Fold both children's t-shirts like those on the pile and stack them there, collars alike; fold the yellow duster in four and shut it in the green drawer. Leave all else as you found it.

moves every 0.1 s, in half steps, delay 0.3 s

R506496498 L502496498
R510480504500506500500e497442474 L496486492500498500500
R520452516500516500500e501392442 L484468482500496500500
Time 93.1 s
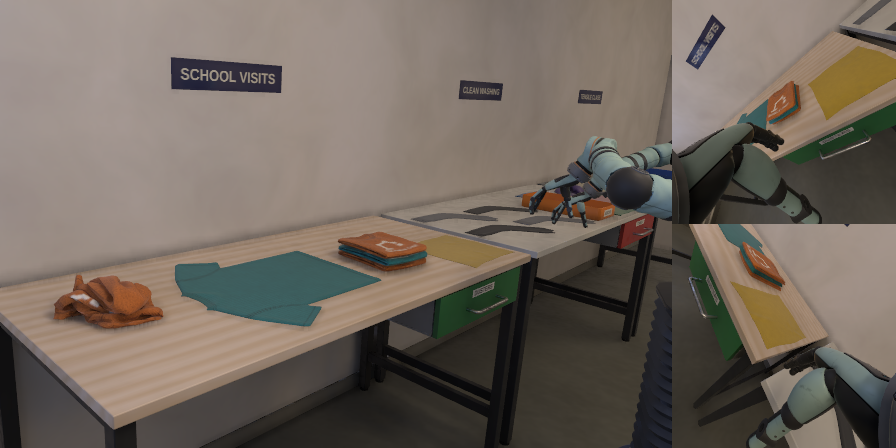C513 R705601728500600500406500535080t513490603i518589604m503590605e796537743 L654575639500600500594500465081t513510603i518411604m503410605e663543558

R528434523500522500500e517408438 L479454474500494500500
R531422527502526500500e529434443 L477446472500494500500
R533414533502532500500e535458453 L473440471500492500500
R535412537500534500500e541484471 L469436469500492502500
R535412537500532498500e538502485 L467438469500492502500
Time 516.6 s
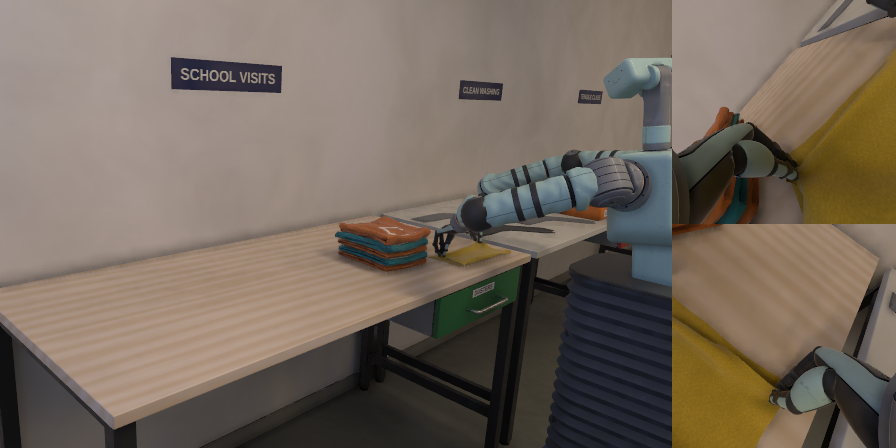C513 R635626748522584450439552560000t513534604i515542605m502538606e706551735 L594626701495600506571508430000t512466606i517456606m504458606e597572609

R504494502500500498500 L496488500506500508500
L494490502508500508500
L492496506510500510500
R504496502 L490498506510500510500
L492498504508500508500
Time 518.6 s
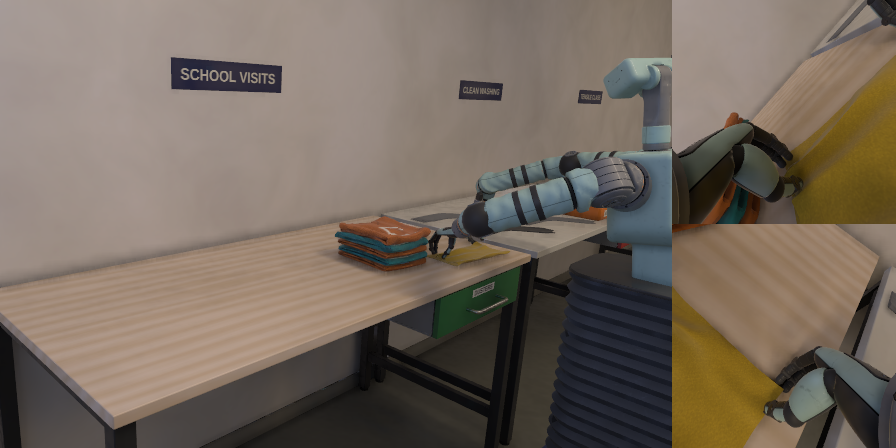C513 R634625750523583449440553560026t513520604i518560605m503558605e704552733 L592626702484597516569523431026t513480604i518440605m504442605e598575607

R500490502502500502500 L502494498
R502478504510496506500 L502478498496500498500
R502466506518490508500 L502464498494500496500
R502462508520488510500e514462512 L502458496494500494500
R502460508520488510500 L500458496494500494500
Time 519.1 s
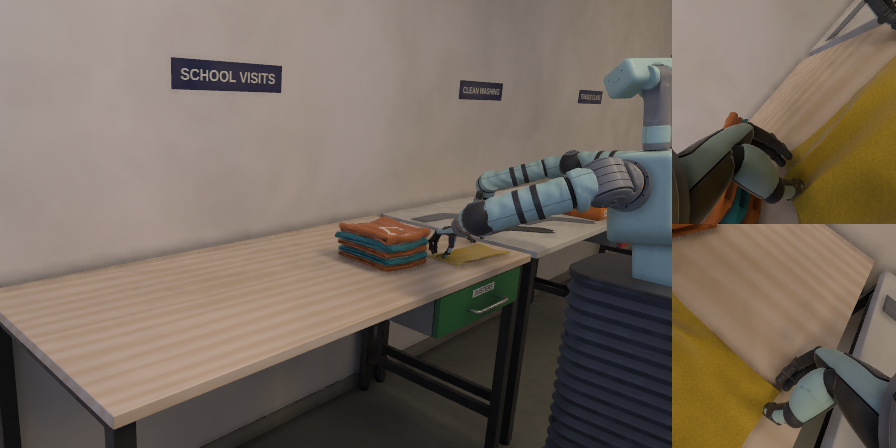C513 R634623751521586453438549561026t513520604i518559605m503559605e706549735 L592624702486598514569519431026t513480604i518441605m504441605e597573608

R500460508520488510500 L500460496494500494500
R500464508518488510500 L502462498494500494500
R502478504510492506500 L502474498
hold
hold
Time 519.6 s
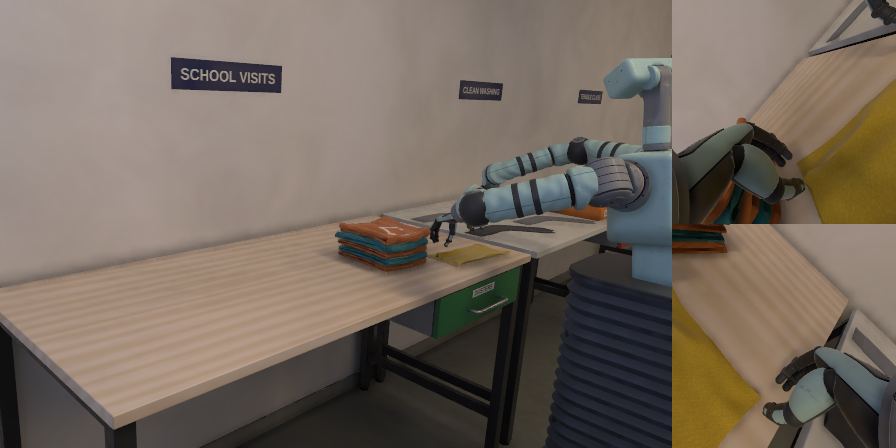C513 R633614755517595473427531561026t513520604i518559605m503559605e712539738 L593614701492599508570512430026t513480604i518441605m504441605e595567608

hold
R502488496504488504500t500498500i500502500m500503500 L518488500498512498500t500502500i500498500m500498500
R502480496508474506500 L536478501496526498500e494480502
R504478498510468506500i500502500m500502500 L544474501494530498500t500502500i500498500
R504480498510468508500 L542474503494530496500
R504480498508468508500 L540474505496532496500
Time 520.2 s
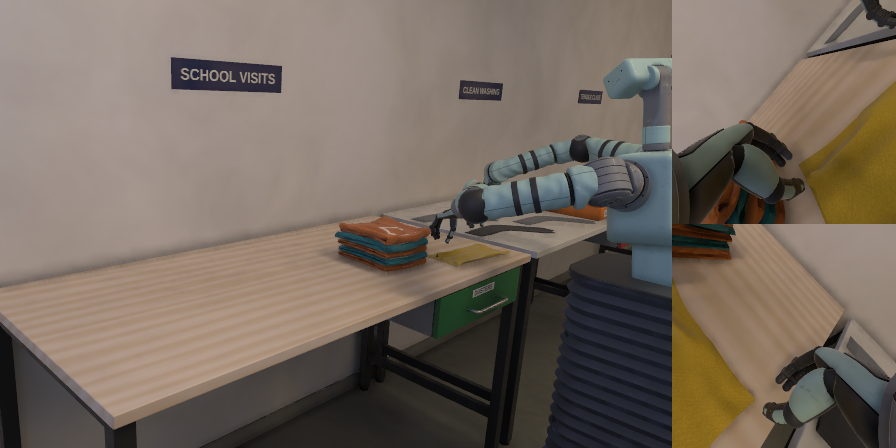C513 R633612755516596477421527556028t513519604i518560605m503560605e714538739 L595612702493600507566510425028t513481604i518440605m504440605e594564608

R504480496508468508500 L542474503496532496500
R504480496508470508500 L542474501494530496500
R504480498508470508500 L542474503494530498500
R504480498508468506500 L542476503496530498500
R504482496508468506500 L542478505496530496500
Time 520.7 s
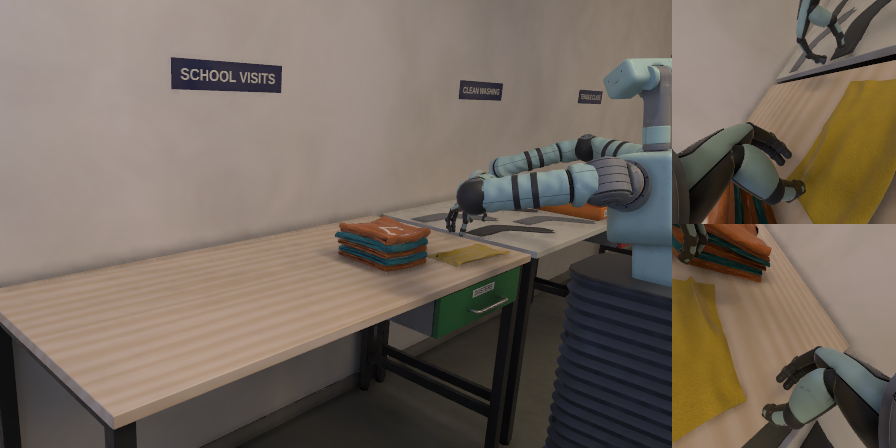C513 R634607755514598489407517533031t513518604i518561605m503561605e719538741 L606606702497600504543505410030t513482604i518439606m504439605e593560608

R504488492504468506500 L542488511496528498500
R504498490500468506500 L544498519498526498500
R502504490498468506500 L544504523500526500500
R502504490498470504500 L544504523502526500500
R504502488498470504500e492520498 L546504523502526500500
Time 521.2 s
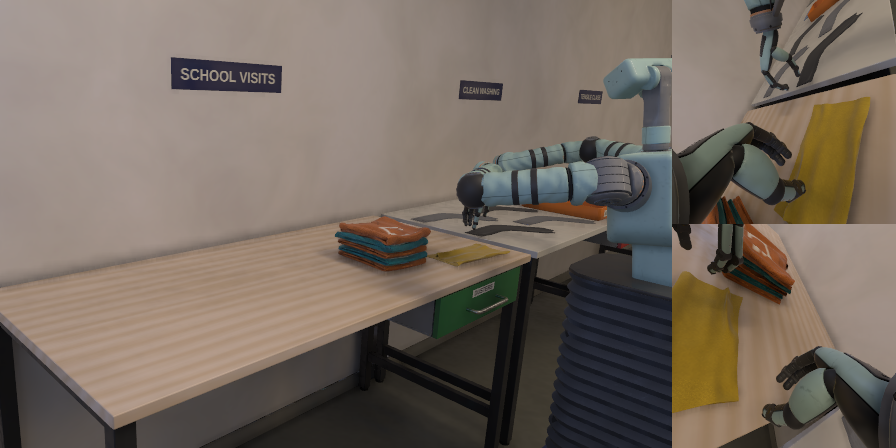C513 R634603755509600500400509501031t513518604i518561605m503561605e724542743 L618601705500600499513500401030t513482604i518439606m504439605e594558614

R504502488498468504500 L544504523500524500500
R504502486500468504500 L544504521500524500500
R502502488500468504500 L544504523500526498500
R504504488498468504500 L544504523500526498500
R502502488498468504500 L544504523502524500500
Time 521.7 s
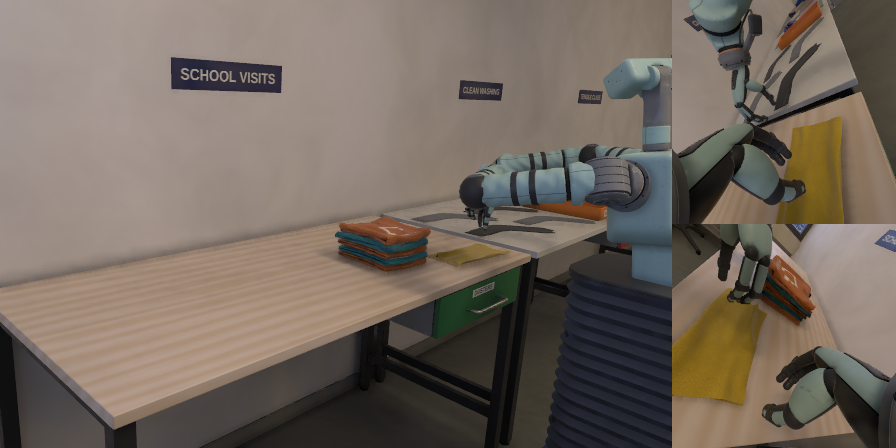C513 R634605753505600500404505473031t513518604i518561605m503561605e724546743 L629603711499600500491499400030t513482604i518439606m504439605e597560621

R502502488498468504500 L544504523502524500500
R502504488500470504500 L544506521500524500500
R502522482500474502500 L538524519500520500500
R501540474500476500500 L532544519502516500500
R497544472500478500500 L530552519502512500500
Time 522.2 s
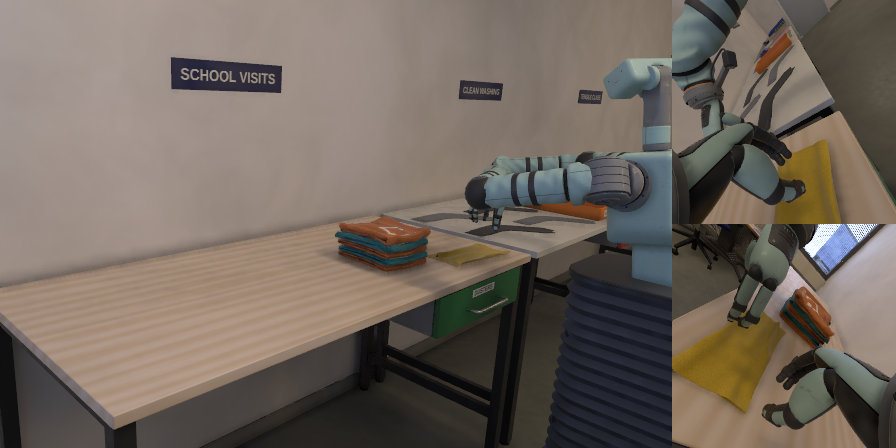C513 R635607750500600500418500442031t513518604i518561605m503561605e720553741 L643606719500600499464499407030t513482604i518439606m504439605e605562632

R497542474500482500500 L526548517500510500500
R500524482502488500500 L516528508500508500500
R502506492 L506506500
hold
hold
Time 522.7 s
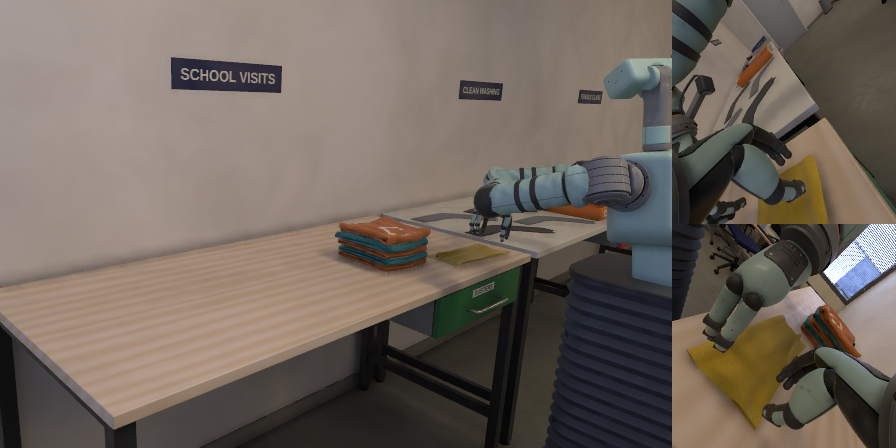C513 R634618744500600499432499426031t513518604i518561605m503561605e715561738 L651618725500600499452499412030t513482604i518439606m504439605e613570637

hold
hold
hold
L498496496
hold
hold
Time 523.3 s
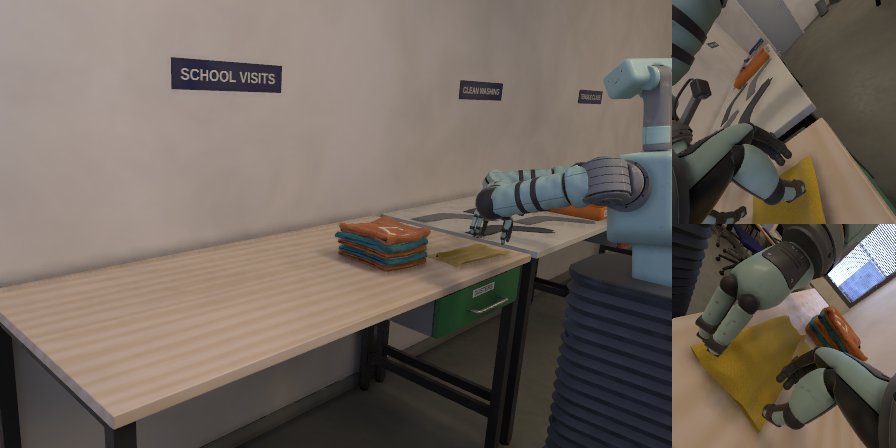C513 R634618744500600500433500426031t513518604i518561605m503561605e715561738 L651618725500600499451499413030t513482604i518439606m504439605e613570637

hold
R496508498 L498510502502500500500
R490522498498500500500 L494522504
R488526498 L492526504502500498500
R490522500 L492524502
R496516498 L498518500502500500500
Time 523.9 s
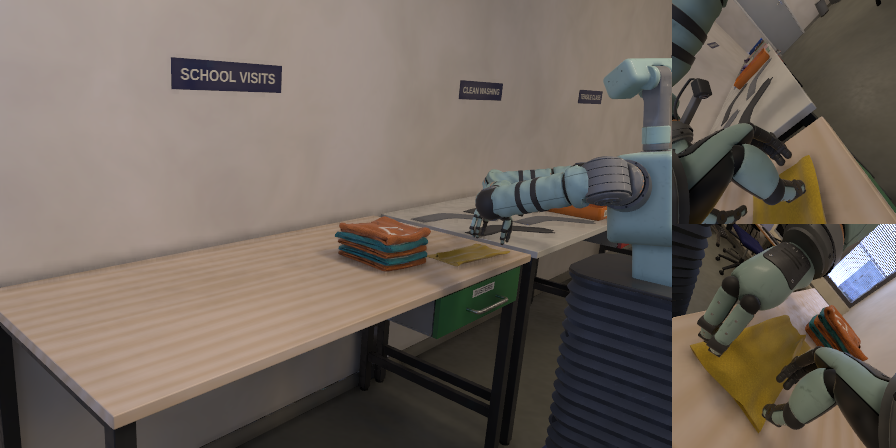C513 R634620744500600500433500426031t513518604i518561605m503561605e712562736 L650620726500600500451500413030t513482604i518439606m504439605e614571637

R500510498 L500512498
R502508496 L502508498
R502508496 L502508498
R502508496 L500508498
R502508496 L500508496
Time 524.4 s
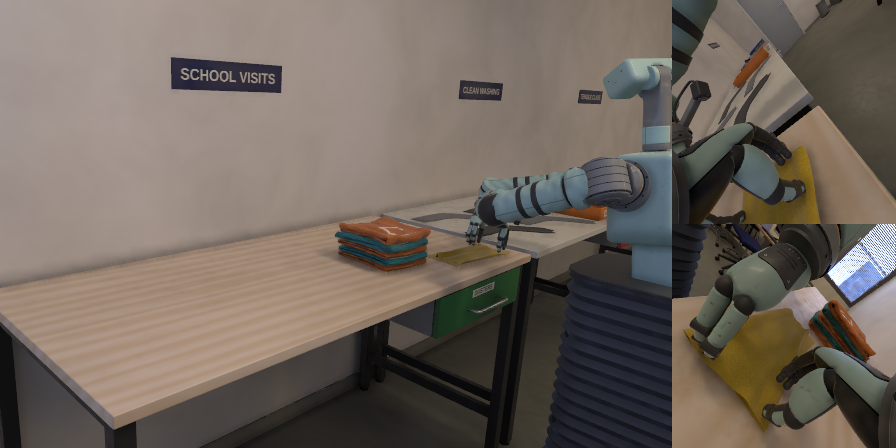C513 R631626744500600499433499426031t513518604i518561605m503561605e709565733 L649626726501600501451501413030t513482604i518439606m504439605e615575637

R502504498 L500504496
hold
hold
R502504496t500502500i500498500m500498500 Lt500499500i500502500m500502500
R500504496t500506499i500496499 L498504496t501494499i500504499
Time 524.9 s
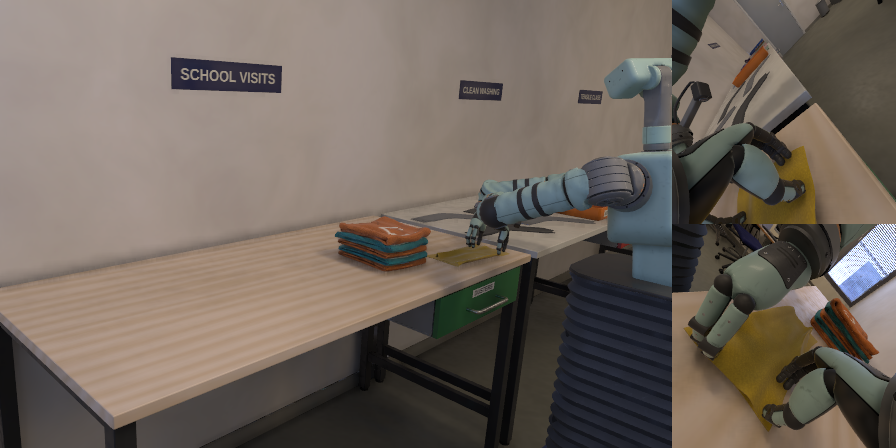C513 R632628744500600499433499426031t513518604i518561605m503561605e708566732 L649628726501600502451502413030t512482604i518439605m504439605e616576637

R500504496t501512498i500492498m500496499 L498504494t501488497i500508498m500503499
R500504494t501517496i500490497m500495498 L498504494t502483496i500511498m500505499
R500502494i500491498m500496499 L498502494i500509498
R500500494t501510498m500497500 L496502494i500507499m500504500
R500500494i500496500m500497501 L498500494t500495499i500505499m500503500
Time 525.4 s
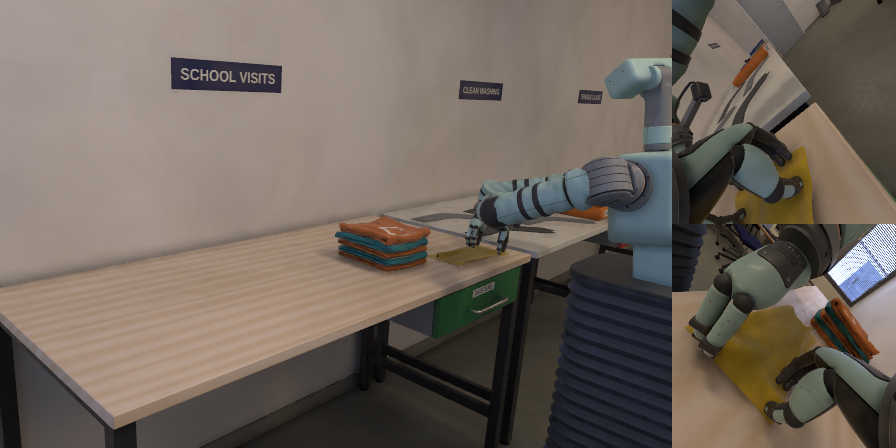C513 R631628744500600499433499426017t513526603i518554604m503557604e708566732 L649628726501600502451502413016t513472602i518445604m504442604e616576636

R500500494t500504499i500496499m500497500 L498500492t500496499i500505499m500503500
Rt500504499i499496499m500497500 Lt500496499i500505499m500503500
R500500496t500505499i499495499m500497500 L498500494t500496499i500505499m500503500
Rm500497500 Lt500495499
Rt500505498i500495499 Li499505499m500502500
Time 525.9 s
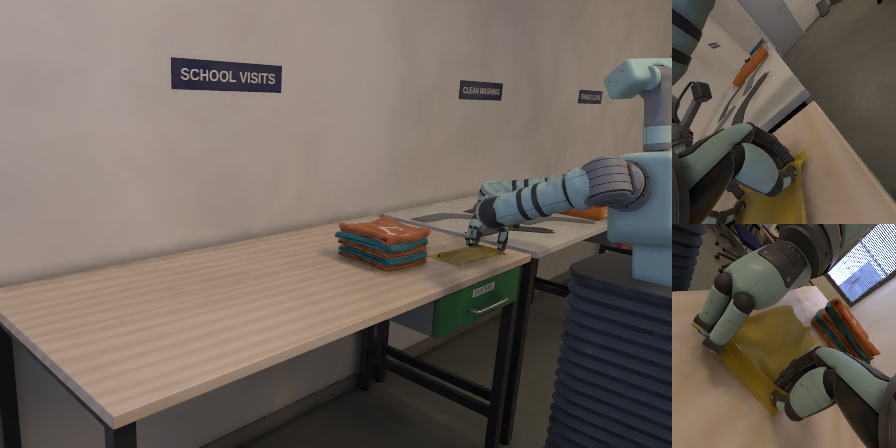C513 R631628743500600499433499426003t514534601i518549603m503553603e707567732 L648628725501600502451502413002t514464601i518451603m504448603e615576636

Rt500506498i500495499m500497500 Lm500502500
Rt500504499i500496499m500498500 Lt500498500i500504499
Rt500502500i500497500m500499501 Lt500500501i500502499m500501500
Rt499500500i500498500 Lt500502501i500501500
Rt500503499i500497499m500499500 Lt500499500i500503500m500502500
Rt500508497i500494498m500497499 Lt501493497i500507498m500503499
Rt500509497i500493498 Lt501492497m500504499
Lt501491497i499507498
hold
Rt500509497m500498500 Lm500503499
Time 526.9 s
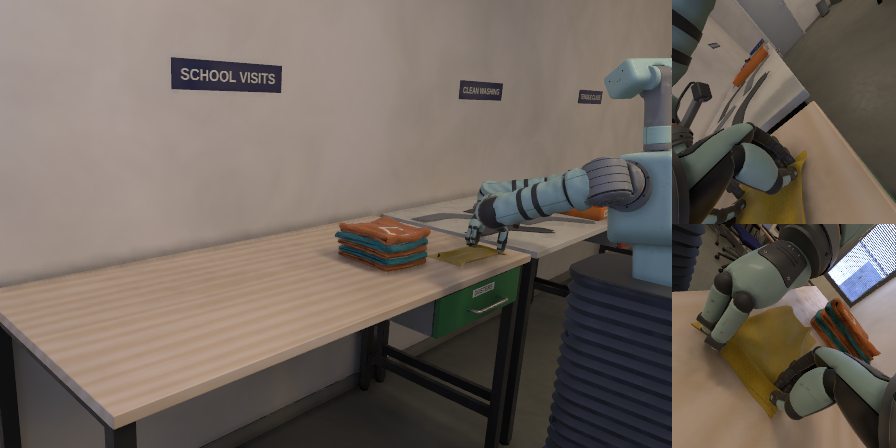C513 R630628743500600499433499426001t514534602i517547604m503549604e707566731 L648628725501600502451502413001t513465602i518453604m504450604e615576635

Ri499492497 Lt501491496i500508497m500504499
Rt500510497
hold
Rm501498499 Lt501490496
Ri500491497
R502500496t501510496 L502500496
R502494496 L502494496
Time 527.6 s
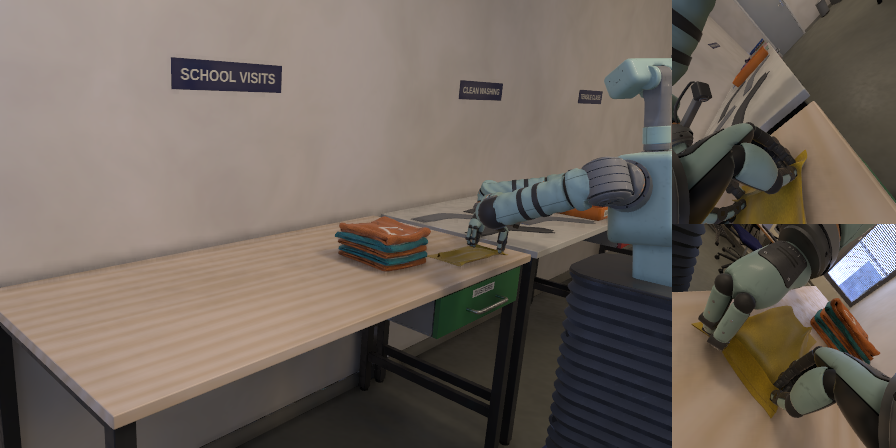C513 R630628743500600499433499426000t514535603i517547605m503546604e707566731 L648628725501600501451502413000t513464602i518453604m503452604e615576635

R500490496500498500500e496490498 L500488496
R500486496e494488498 L500486496
R502478496e498490500 L500480494
R500470492i499491496 L500470492
R498464490 L496466492498500500500
R496464490502500500500 L496466492
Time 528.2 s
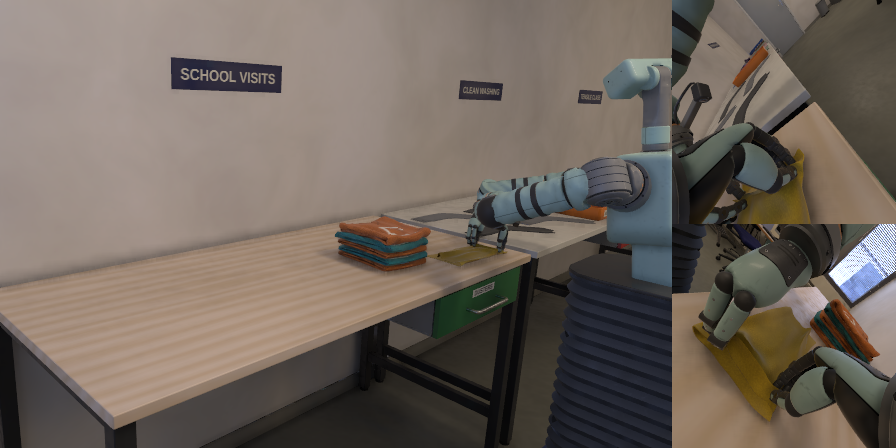C513 R630626743500600499433499425000t514535603i518547605m504546604e708564733 L648626725501600501451501413000t513464602i518453604m503452604e613574635

R496466492 L496466492
R496466492 L494466492
R496470492 L496470494
L498484496498500502500
Rt501510496
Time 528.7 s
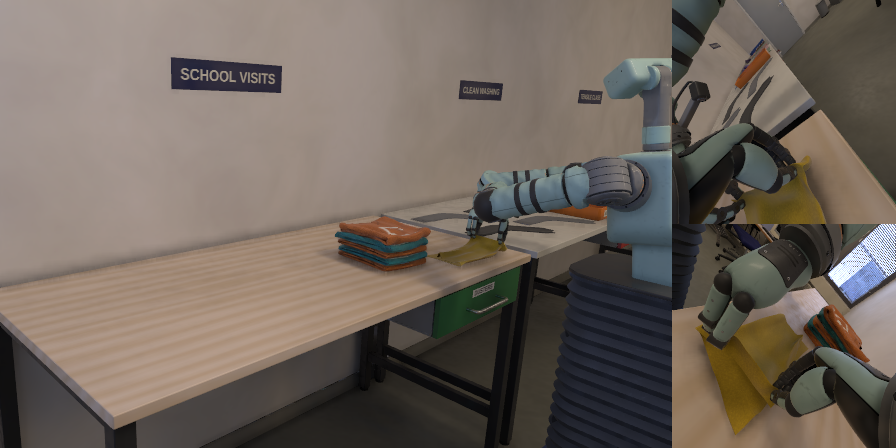C513 R629618741500600500433500425000t514536603i517547605m504546603e709559735 L647618723500600500451501413000t513464602i518453604m503452604e610570634

L502498498500500500500
hold
hold
hold
hold
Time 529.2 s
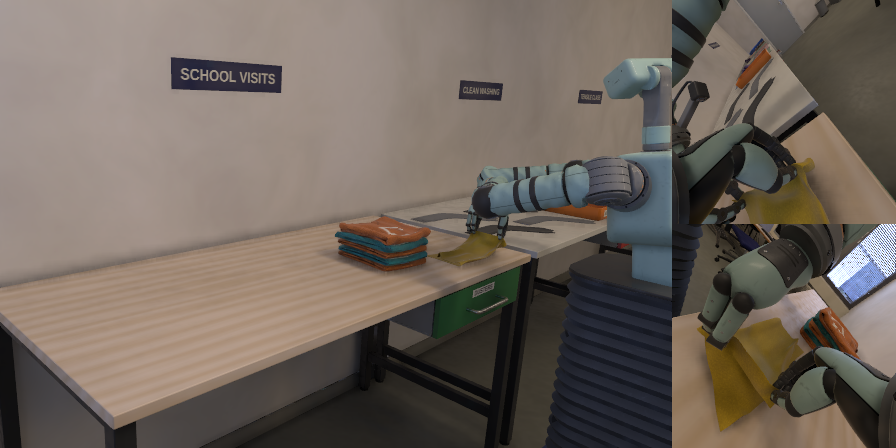C513 R628615741500600500433500425000t513536603i517547605m504546603e709559735 L646615723500600500451500413000t513464602i518453604m503452604e610568634

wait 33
R504506500506500494500 L504506500506500496500
R508516502512500488500 L508516502512500494500
R508518504514500486500 L508520502512500494500
R508518504516500486500 L508520502512500494500
R510516504518502484500 L506516502514500492500
R508512502518500484500 L506514502516500490500
R506512502518500482500 L506514502518500490500
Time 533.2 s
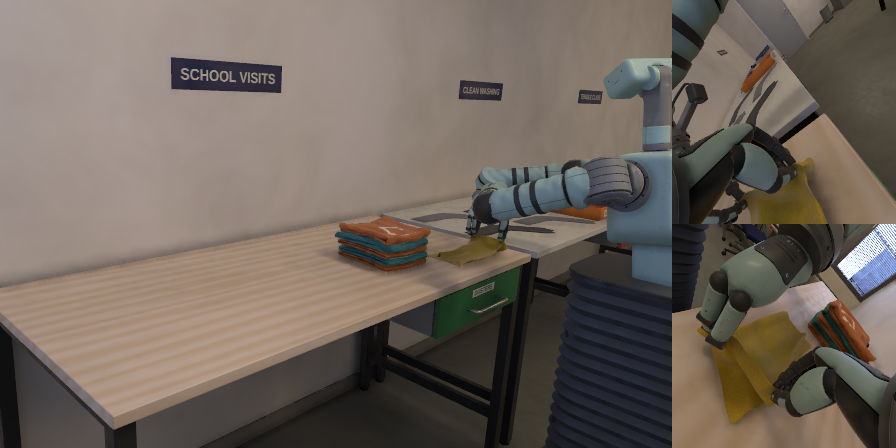C513 R630619742508599508434512426000t513536602i517547605m504546603e706558733 L648619724504600507451508413000t513464602i518453604m503452604e611575632

R508512502518500482500 L506514500516500492500
R506508500512500490500 L504514500510500494500
R504504500i500491497 L504512498
R504502500t501502499i500498499m499504501 L504506498
R504498498500500502500t500487502i500510501m499514502
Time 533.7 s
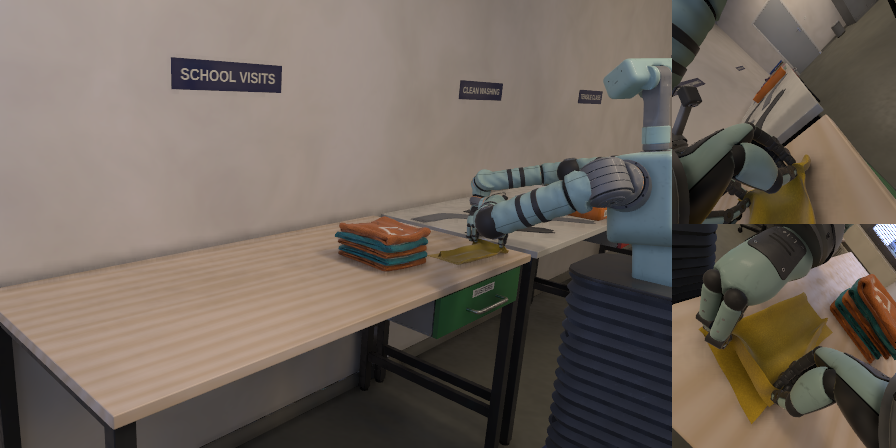C513 R632624744523594524437534430000t513536602i517547605m504546603e702557731 L649624726512597521452524416000t513464602i518453604m503452604e612583627

R502496496498500502500t499476502i500519501m500516502
R502494496498500502500t499476502i500520501m500516501
R502494498498500502500i500513500m500511500 Lm500503499
R502496498498500502500t500493500
R502496498498500502500
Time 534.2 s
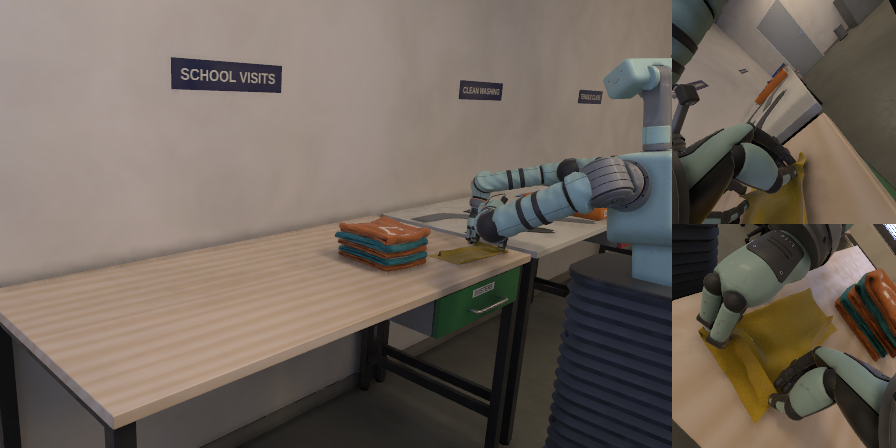C513 R632625745523594524437533430017t513527604i517555606m503557605e702557731 L650626726512597522452525416000t513464602i518453604m503453604e613583627

hold
R504494498498500502500i500499500
R504494496496500504500
R502490496492500510500
R500484496486500514500e510502506
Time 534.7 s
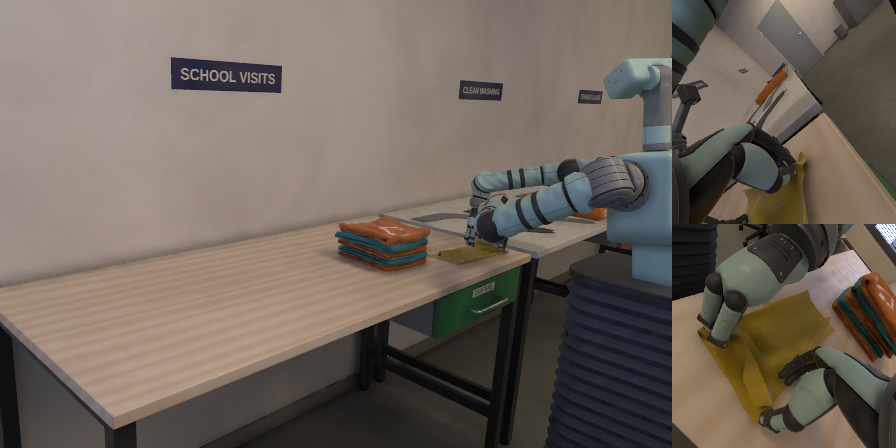C513 R632624745521595523436531429044t512511605i518568606m503568605e703558731 L649626726512597522452525416000t513464602i518453604m503453604e613583627

R502482496482500516500e512504506
R502482498480500518500
R502482496480500518500
R502484496482500516500
R500490496490500510500
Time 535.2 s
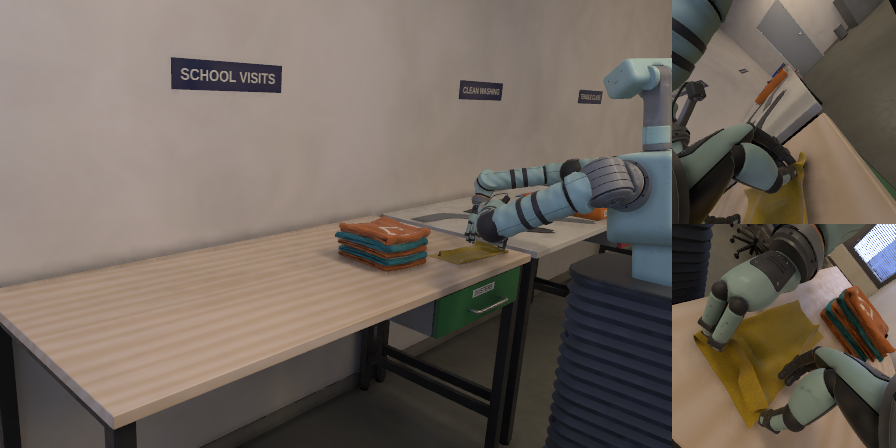C513 R632622744512598513434517427044t513511605i517567606m503568605e707558734 L649626726512597522452525416000t513464602i518453604m503453604e613583627

hold
R502496496500500502500
hold
R502496498
hold
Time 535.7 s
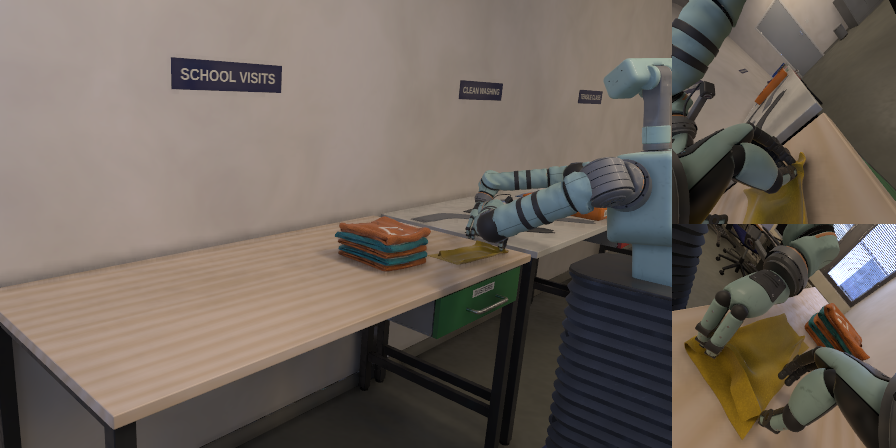C513 R631620744501600500433501426044t513511605i517567606m503568605e710561735 L650626726512597522452525416000t513464602i518453604m503453604e613583627

hold
R506506496
R510516496
R512520498498500500500
R512520498
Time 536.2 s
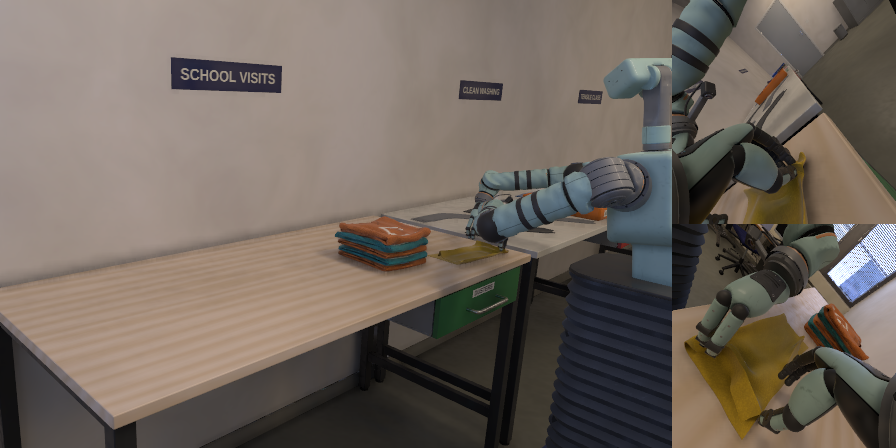C513 R631620744500600500433500426044t513511605i517567606m503568605e710561735 L649626726512597522452525416000t513464602i518453604m503453604e613583627

R508516498
R504514498
R502516496
R502514496
hold
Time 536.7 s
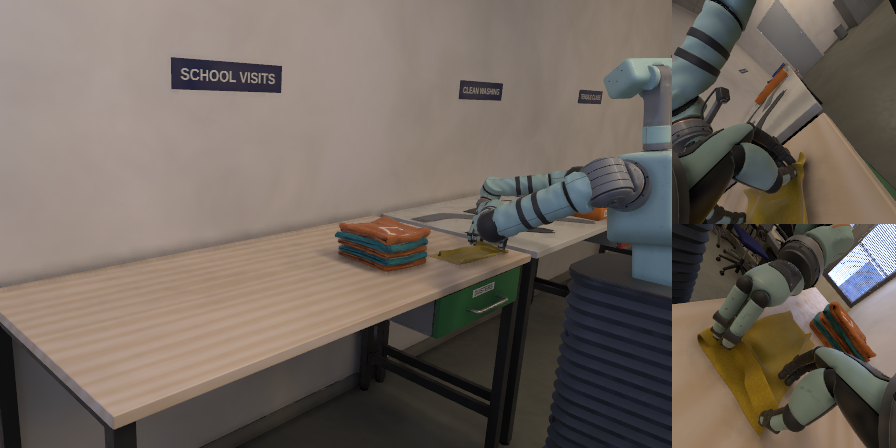C513 R633625744500600499433499426044t513511605i517567606m503568605e711564735 L649626726512597522452525416000t513464602i518453604m503453604e613583627

R502502498
Ri500501500
hold
Rt500502500i500499500m500498501
R500502496t500506499i500496499m500498500 L500498498
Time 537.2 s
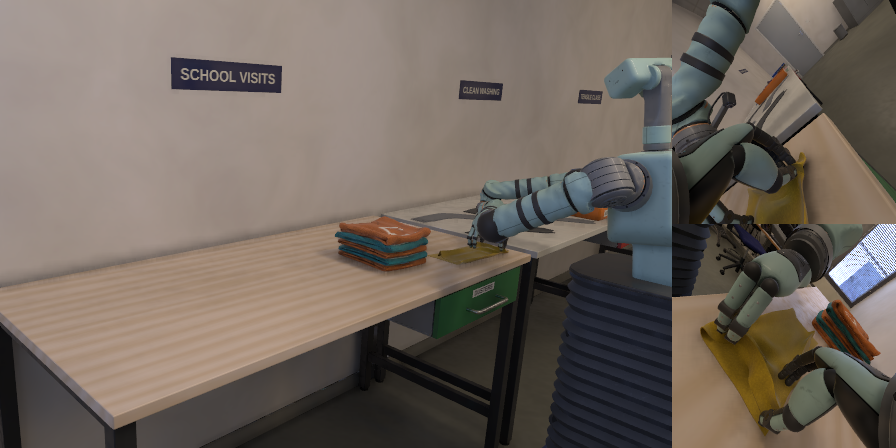C513 R633628744500600499433499426044t512511605i518567606m503567605e710566733 L650626726512597522452525416000t513464602i518453604m503453604e613583627

Rt501513499i500491499m500496500
R500502496t501518497i500488498m500495499
R500502494t501515497i500490498m500494499
Rt501512497i500491498m500493499
R500500496i500494499m500494500
R500498496
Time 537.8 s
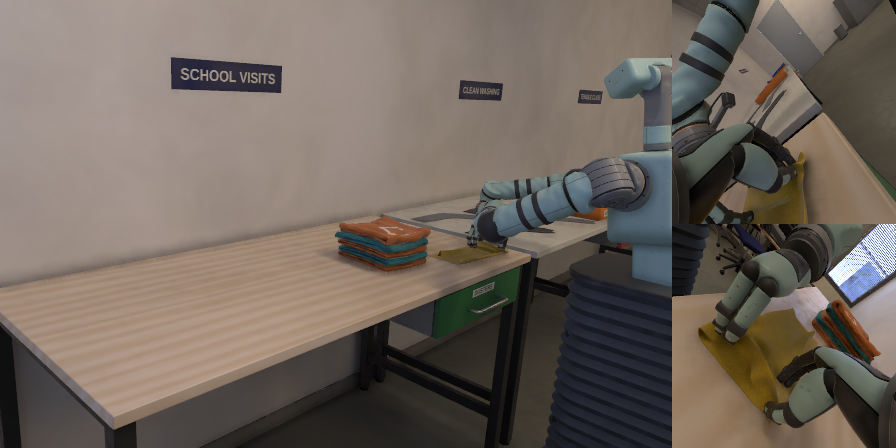C513 R633628743500600499433499426024t513524603i518558604m504563604e710566733 L649626726512597522452525416000t513464602i518453604m503453604e613583627

R500498494t500503500i500496500m500496501
hold
R500498496t499500501i500498500
Rt499498501m500499501
Rt499496502i500501501
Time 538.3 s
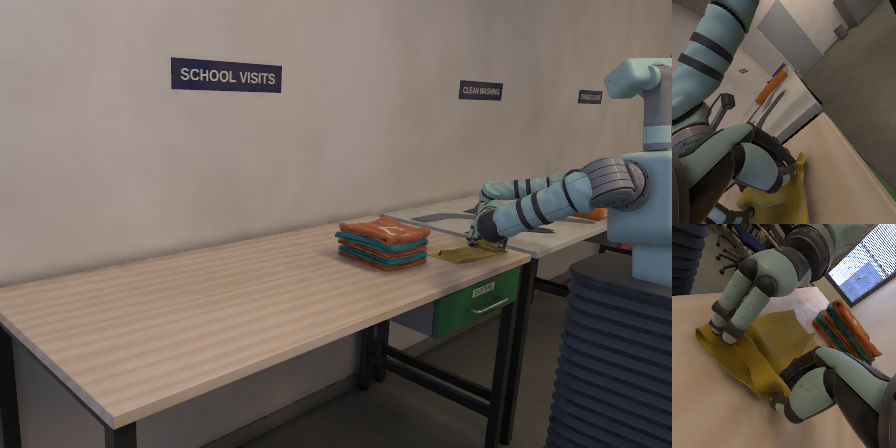C513 R632628743500600499433499426007t514533601i518550603m504555603e710566733 L649626726512597522452525416000t513464602i518453604m503453604e613583627

Rt499496501
Rt500496501i500502501
Rt500497501m500500501
Ri500502501
R502500496t500498501
Rm500501501
Rt500503500i500499500m500499501
R502498498t501508498i500495499m500498500
Rt501514495i500492497m500496499
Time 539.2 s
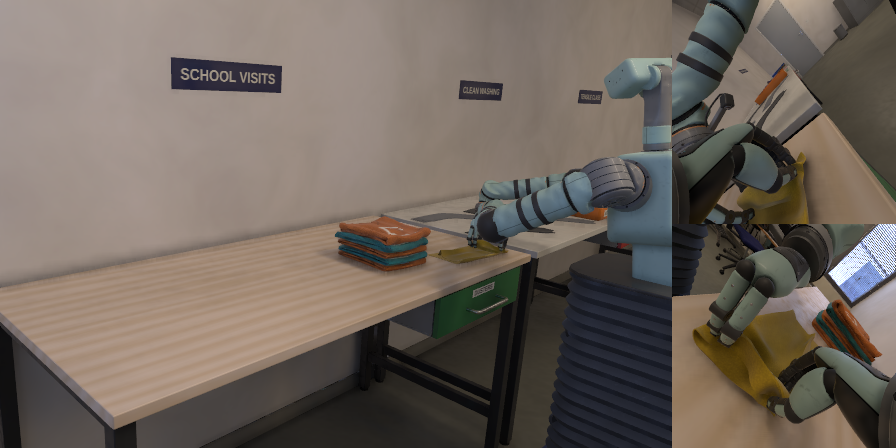C513 R632628742500600499433499426012t513527604i518551605m504553604e709566733 L649626726512597522452525416000t513464602i518453604m503453604e613583627

R502496498t501513495i500492497m500495499
hold
Rt501509497
R502494496i499493498
Rm500497499
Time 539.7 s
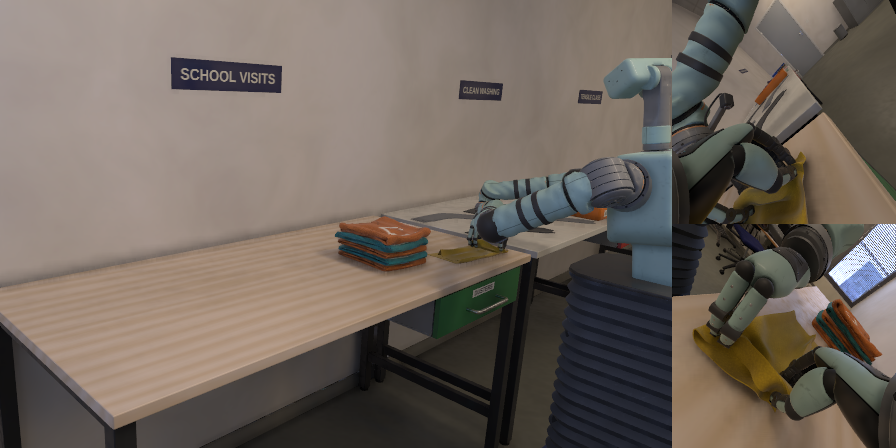C513 R632628742500600499433499426003t513533602i518547604m504549604e709566733 L649626726512597522452525416000t513464602i518453604m503453604e613583627

Rt501510496
Ri500492497
Rt501511496m500497499
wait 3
R502490498500500502500 L502492498494500504500
R502484498 L502488496490500506500
R502484498 L502488496488500506500
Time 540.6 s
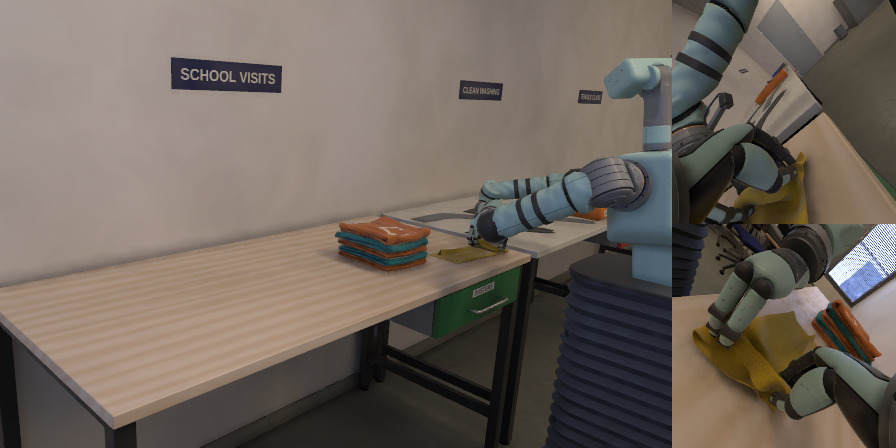C513 R632628742500600499433499426002t514533603i518547604m503548604e710566733 L649626726512597522452525416000t513464602i518453604m503453604e613583627

R502482496 L502486496488500508500
R500476494 L498478494488500508500
R496470494502500500500 L496470494490500506500
R494468492e494480502 L496466492490500506500
R494468492e492480502 L496466492488500506500
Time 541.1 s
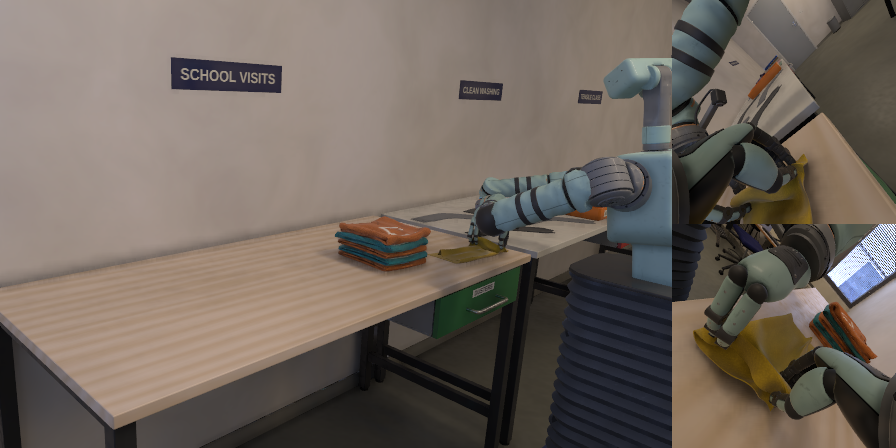C513 R632625742499600499433499426002t514533603i518547604m503548604e711564734 L649624725507599513451515414000t513464602i518453604m503453604e612579630

R496468492e492484500 L494466492488500506500
R496470492 L494470494490500506500
R500482494 L498480494494500504500
R502492496 L500492496
hold
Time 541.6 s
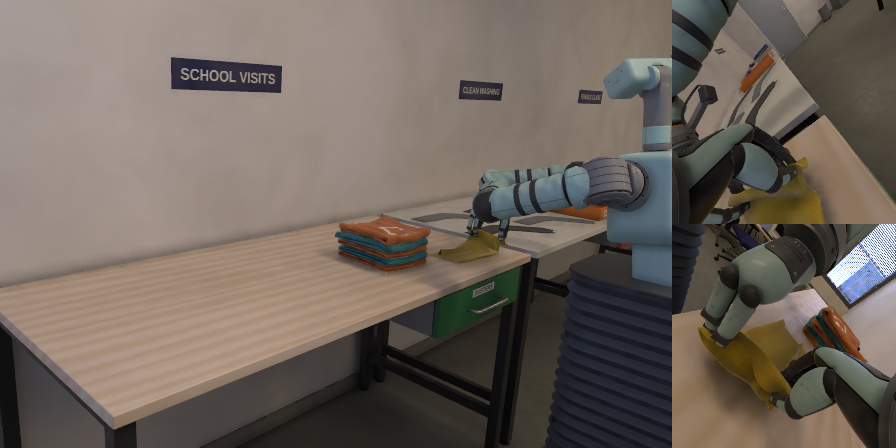C513 R630616741499600500433499426002t514533603i518547604m503548604e711559736 L647615723501600502451502413000t513464602i518453604m503453604e610569635

hold
hold
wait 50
R494482490 L496480490
R488470484 L488462484
R484464482 L486456484
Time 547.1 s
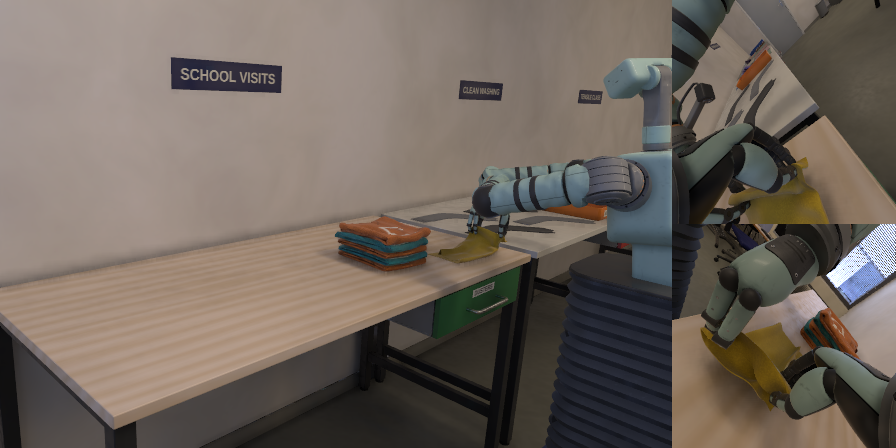C513 R630615741499600500433499426002t514533603i518547604m503548604e711558736 L647614723500600500451500413000t513464602i518453604m503453604e610568635

R484464482500500498500 L486456484
R486466482 L488456484
R486468482 L488456484
R486466484 L486458484500500500500
R488464484 L486458484
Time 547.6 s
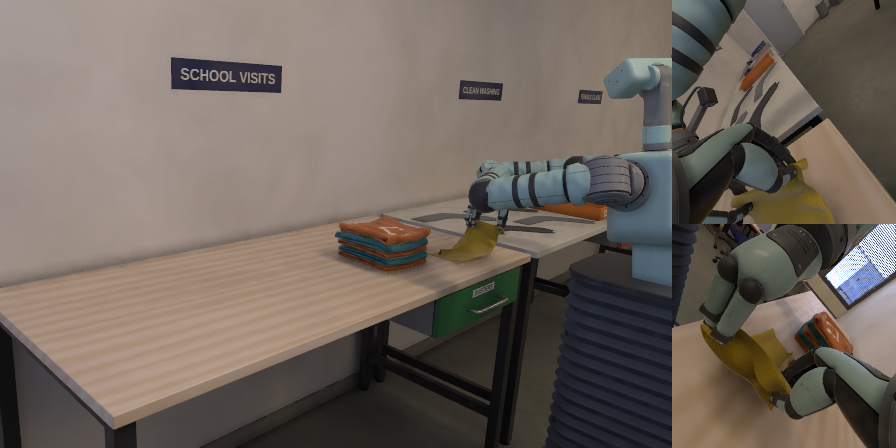C513 R626608738500600500433500426002t514533603i518547604m503548604e709555735 L644605720500600500451500413000t513464602i518453604m503453604e606563632

R488462484 L488456484
R488460484 L488456484
R488458484 L488456486
R488458484 L488456486
R490460484 L488456484
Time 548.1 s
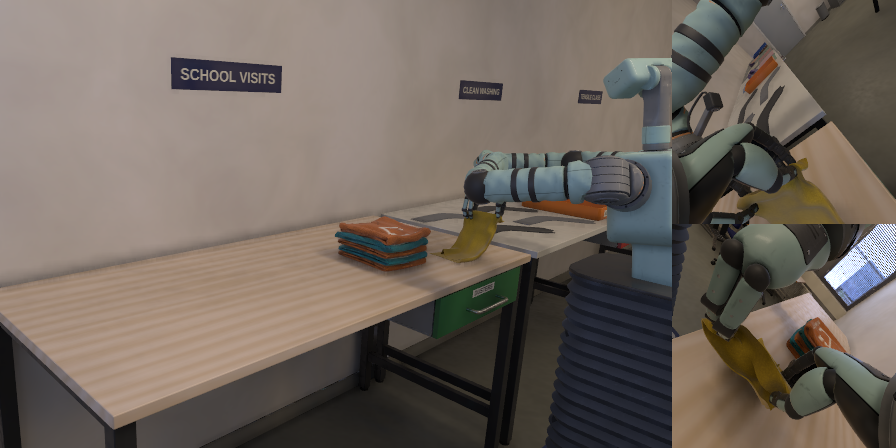C513 R622599733500600500433500426002t514533603i518547604m503548604e705549734 L640593716500600500451500413000t513464602i518453604m503453604e601555628

R488458484 L486454484
R488458484 L488454484
R490458486 L488456486
R498460494 L496458494
R506462500 L504460500
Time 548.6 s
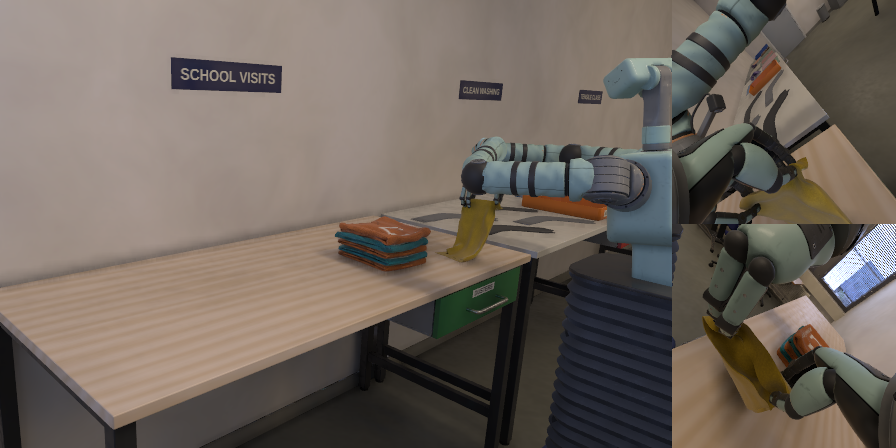C513 R618588729500600500433500426002t514533603i518547604m503548604e702544732 L636581712500600500451500413000t513464602i518453604m503453604e598548625

R508462504 L508460504
R508460504 L508460504
R508460504e496492496 L508460504
R510462504e494498496 L508462504
R516474510 L514472510
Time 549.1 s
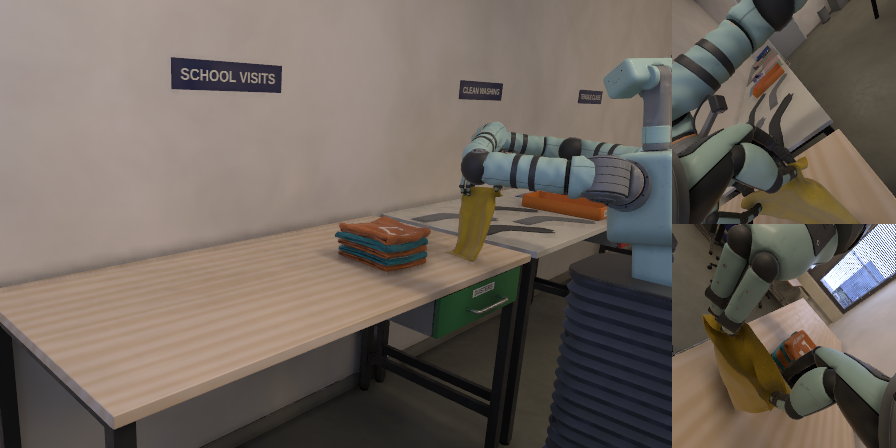C513 R617578729500600500433500426002t514533603i518547604m503548604e702539732 L635571711500600500451500413000t513464602i518453604m503453604e598543625

R522484516 L520482516
R524488520 L524488520
R524488522 L524488522
R524488520 L524488520
R524488518 L522488518
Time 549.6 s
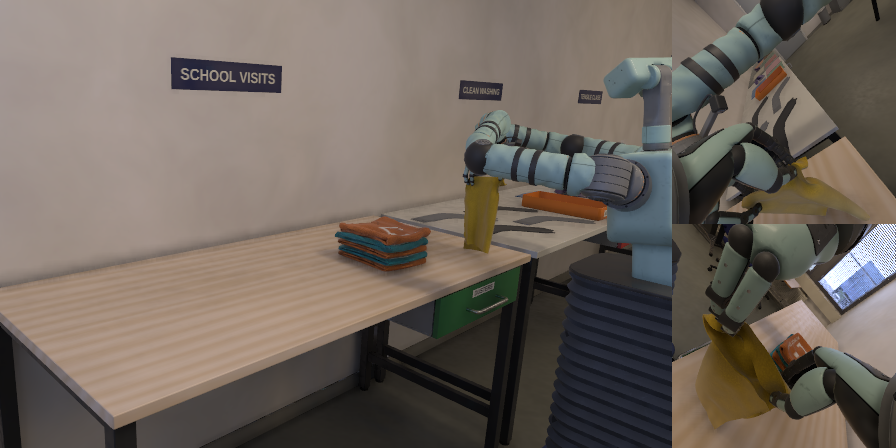C513 R621570733500600500433500426002t514533603i518547604m503548604e705537734 L639563715500600500451500413000t513464602i518453604m503453604e601537630

R524488516 L522488518
R524488516 L520488518
R514492510 L514490510
hold
R500496496
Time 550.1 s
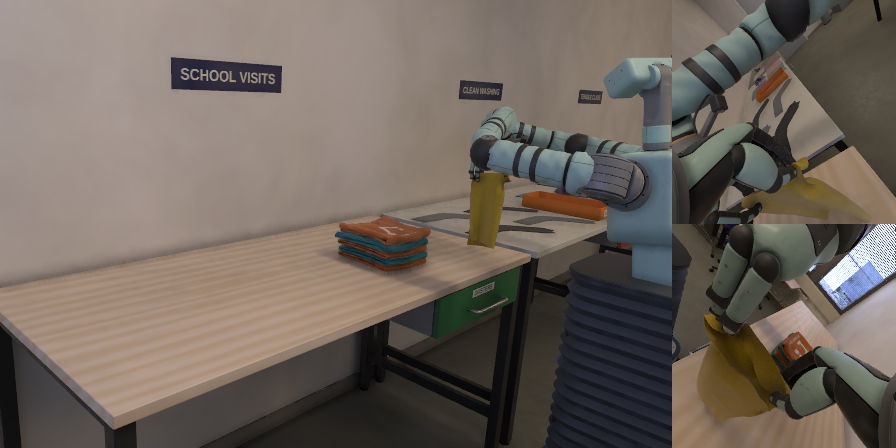C513 R626568738500600500433500426002t513533603i518547604m503548604e708537736 L644561721500600500451500413000t513464602i518453604m503453604e606535636

hold
R502496496502500500500
hold
hold
L502498496
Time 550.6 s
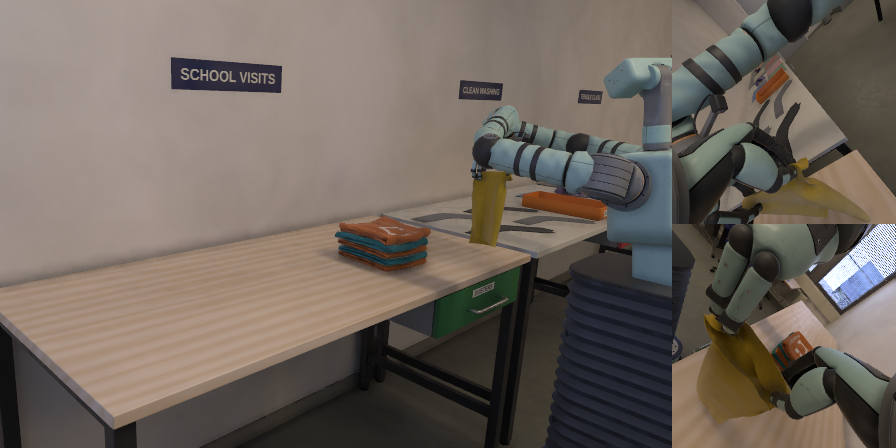C513 R628568740500600500433500426002t513533603i518547604m503548604e710536737 L646560723500600500451500413000t513464602i518453604m503453604e607535637

hold
hold
hold
hold
hold
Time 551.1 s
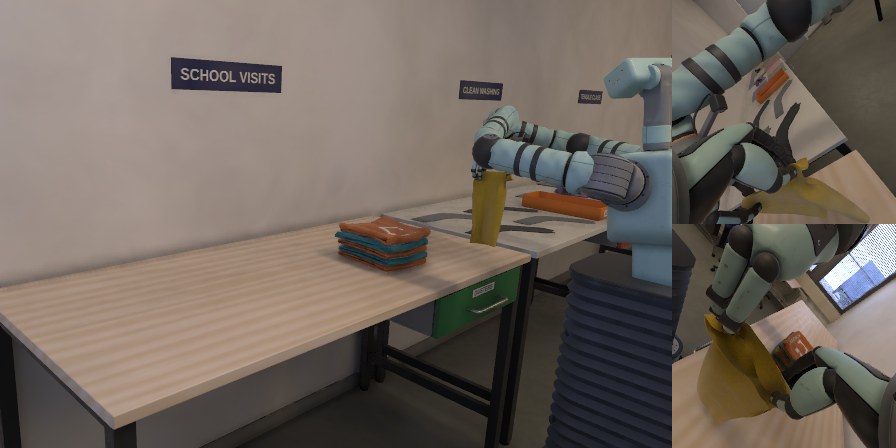C513 R628568740500600500433500426002t513533603i518547604m503548604e710536737 L646560722500600500451500413000t513464602i518453604m503453604e607535637

hold
hold
hold
hold
hold
